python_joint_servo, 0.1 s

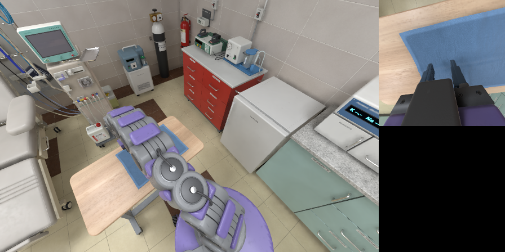R joints -38 22 10 15 -9 17 6, 591 275 936, 1 1 -100, 33 -94 0, 42. Torso joints 208. Base. Head -22 52. Camera 45 116 1749, 57 -23 -79, -38 -93 0
arm.servo_j([-0.664, 0.392, 0.174, 0.263, -0.164, 0.293, 0.110])
arm.gripper.move(0.042)
torso.move(0.208)
base.move(0.000, 0.000, 0.000)
head.move(-0.386, 0.911)

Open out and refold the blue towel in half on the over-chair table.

arm.servo_j([-0.689, 0.363, 0.143, 0.300, -0.166, 0.277, 0.212])
